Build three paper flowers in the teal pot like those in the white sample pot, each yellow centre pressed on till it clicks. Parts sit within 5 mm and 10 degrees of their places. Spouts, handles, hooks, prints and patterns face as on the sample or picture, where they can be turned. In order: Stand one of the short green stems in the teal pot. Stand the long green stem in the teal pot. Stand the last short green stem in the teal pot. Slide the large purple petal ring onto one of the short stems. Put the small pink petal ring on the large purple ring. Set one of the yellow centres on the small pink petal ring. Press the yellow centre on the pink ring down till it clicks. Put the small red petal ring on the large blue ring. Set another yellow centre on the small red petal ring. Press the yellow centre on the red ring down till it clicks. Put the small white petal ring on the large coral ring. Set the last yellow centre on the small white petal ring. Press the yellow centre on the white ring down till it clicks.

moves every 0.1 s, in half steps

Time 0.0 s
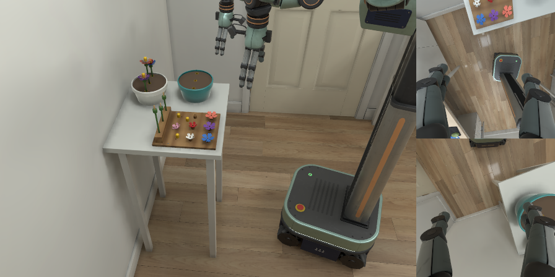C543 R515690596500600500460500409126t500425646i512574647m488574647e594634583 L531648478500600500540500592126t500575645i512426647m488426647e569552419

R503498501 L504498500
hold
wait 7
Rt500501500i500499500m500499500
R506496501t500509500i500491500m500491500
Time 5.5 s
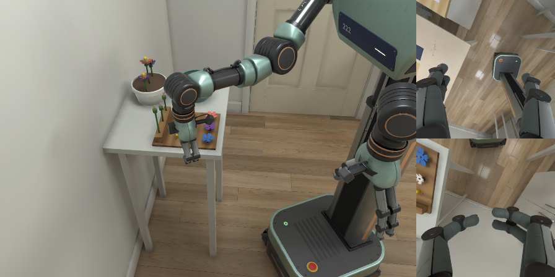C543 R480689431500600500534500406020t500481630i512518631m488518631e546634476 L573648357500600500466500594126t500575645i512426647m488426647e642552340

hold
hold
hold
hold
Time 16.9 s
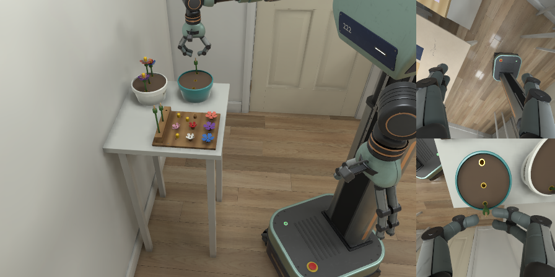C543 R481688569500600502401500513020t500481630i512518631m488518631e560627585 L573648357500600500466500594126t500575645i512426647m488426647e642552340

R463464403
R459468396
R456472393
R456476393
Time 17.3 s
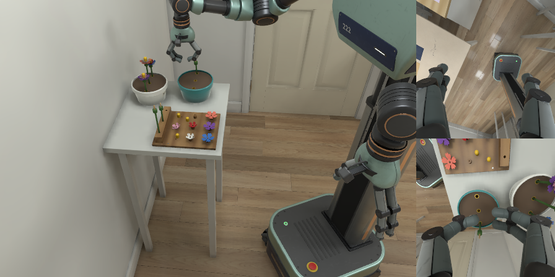C543 R472682547500600501401500513020t500481630i512518631m488518631e549640567 L573648357500600500466500594126t500575645i512426647m488426647e642552340

R460480395
R461482397
R459486396498500501500
R456488393
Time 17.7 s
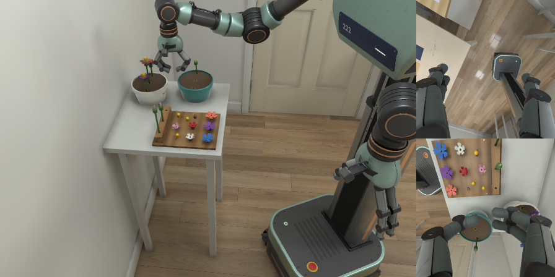C543 R463679524500600500401500513020t500481630i512518631m488518631e538644543 L573648357500600500466500594126t500575645i512426647m488426647e642552340

R458492394
R459496396
R459504396
R461512400
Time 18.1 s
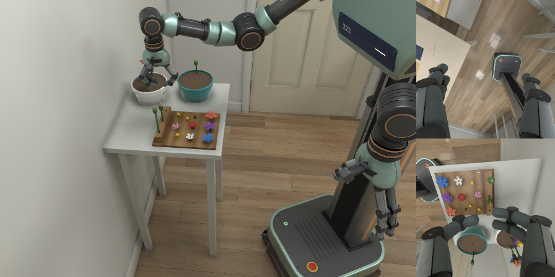C543 R453679501501600500401501512020t500481630i512518631m488518631e530638521 L573648357500600500466500594126t500575645i512426647m488426647e642552340

R469524420
R478534443
R489534471
R497528492
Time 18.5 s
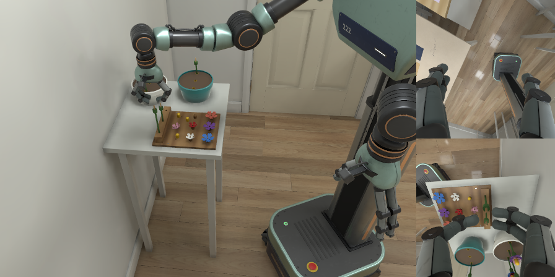C543 R449686490500600500401500512020t500481630i512518631m488518631e526631510 L573648356500600500466500594126t500575645i512426647m488426647e642552340

R501518502
hold
R502498503
hold
hold
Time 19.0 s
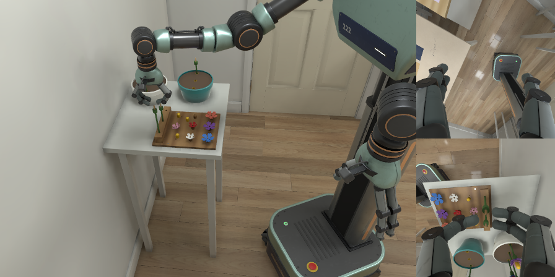C543 R449688490500600500401500512020t500481630i512518631m488518631e526632510 L573648357500600500466500594126t500575645i512426647m488426647e642552340

hold
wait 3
R503498505
hold
hold
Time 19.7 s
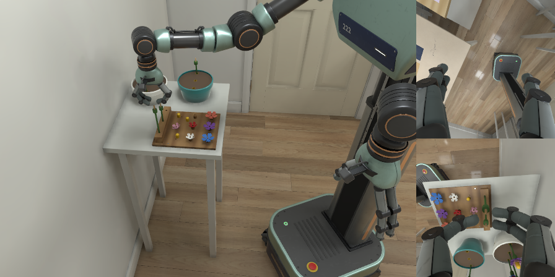C543 R449688491500600500401500513020t500481630i512518631m488518631e526632510 L573648357500600500466500594126t500575645i512426647m488426647e642552340

hold
R504510502
R506524501
R506536501
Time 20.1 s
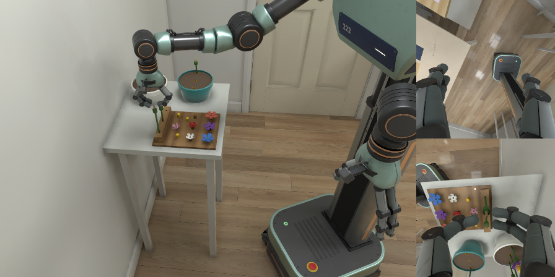C543 R449691491500600500401500513020t500481630i512518631m488518631e527632510 L573648357500600500466500594126t500575645i512426647m488426647e642552340

R504540502t500505500i500496500m500496500
R504534502t500506500i500495500m500495500
R503522501i500495500m500495500
R501508502t500504500i500495500m500495500
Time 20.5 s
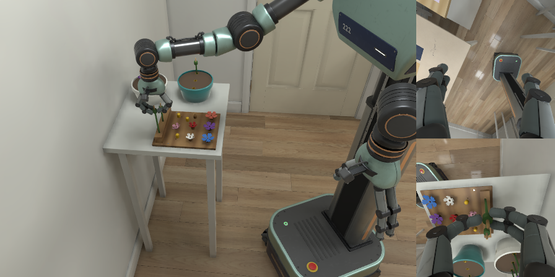C543 R449698491500600500401500513010t500486630i512513631m488513631e527632510 L573648357500600500466500594126t500575645i512426647m488426647e642552340

Rt500503500i500495500m500495500
Rt500498500i500495500m500498500
Rt500500499i500499499m500499499
Rt500502497i500499498m500498498
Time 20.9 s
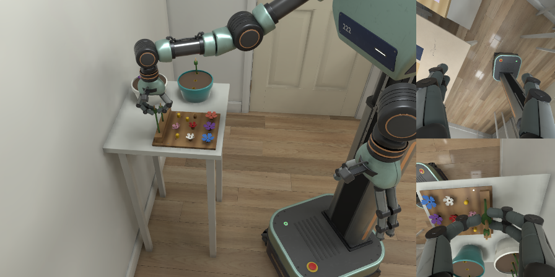C543 R449698491500600500401500512008t500486630i512510631m488511631e526632510 L573648357500600500466500594126t500575645i512426647m488426647e642552340

Rt500503498m500499499
Rt500503499m500498500
hold
R504496502i500498500
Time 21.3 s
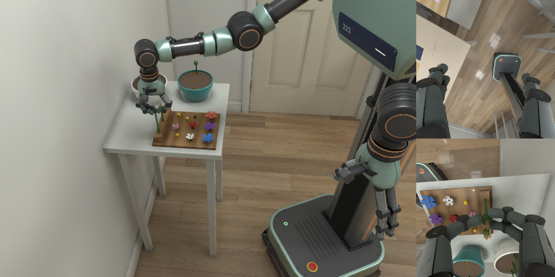C543 R449698491500600500401500513007t500487629i512511630m488511631e526632510 L573648357500600500466500594126t500575645i512426647m488426647e642552340

R504482502m500498499
R503466501
R501448502
R501436506i500498499
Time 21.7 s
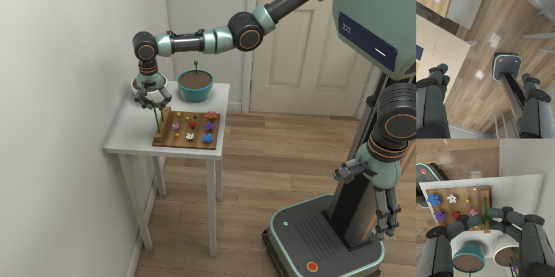C543 R449690491500600500401500513007t500487629i512511631m488511631e527633510 L573648357500600500466500594126t500575645i512426647m488426647e642552340

R494422518
R488416534
R477418554
R468428574
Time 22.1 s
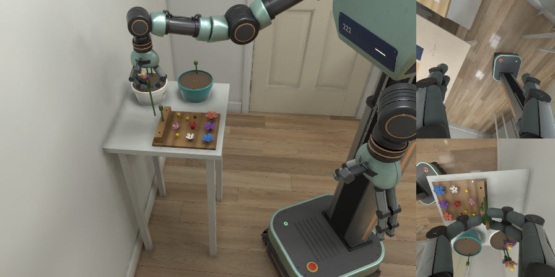C543 R445673499500600500401500512007t500487629i512511631m488511631e524628514 L573648356500600500466500594126t500575645i512426647m488426647e642552340

R466442589
R471456596t500503499
R480464604500498500500m500497498
R488470609
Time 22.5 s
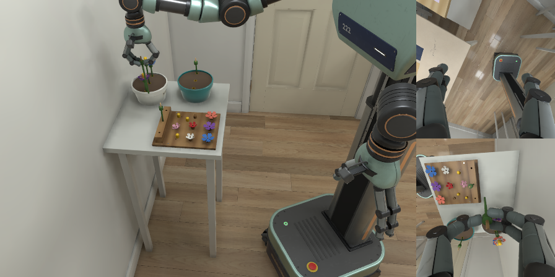C543 R439664520500600500401500512006t500487629i512511631m488511631e518618524 L573648357500600500466500594126t500575645i512426647m488426647e642553340

R505478606
R519486606
R539494603
R556500593
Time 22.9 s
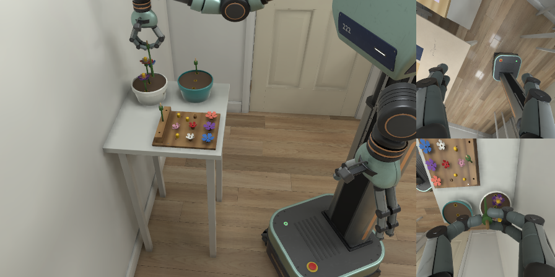C543 R444662542500600500401500512006t500487629i512511631m488511631e521620538 L573648357500600500466500594126t500575645i512426647m488426647e642553340

R574508584
R586514569
R595518558
R600522546
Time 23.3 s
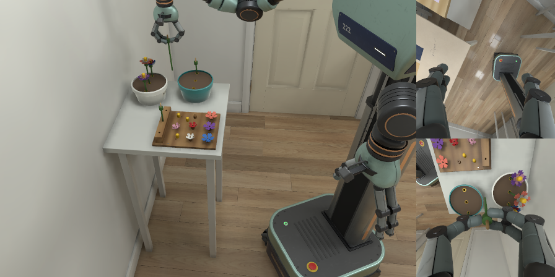C543 R462666556499600500401499511006t500487629i512511631m488511631e535631559 L573648357500600500466500594126t500575645i512426647m488426647e642552340

R602528538500498500500
R599534530
R583538519499500498500
R560540512
